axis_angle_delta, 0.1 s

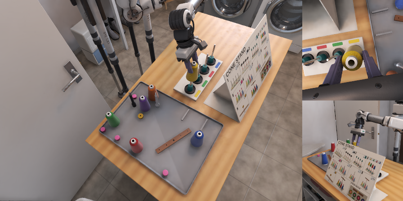R 681 14 204, 33 11 -94, 31 -95 0, 41. Base. Camera 1020 -397 820, -45 23 -86, 60 79 -11

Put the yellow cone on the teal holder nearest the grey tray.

position: 0.0 0.0 -4.1; rotation: -0.71 -0.52 -0.47 0.1; gripper: 3.1
base: 0.0 0.0 0.0
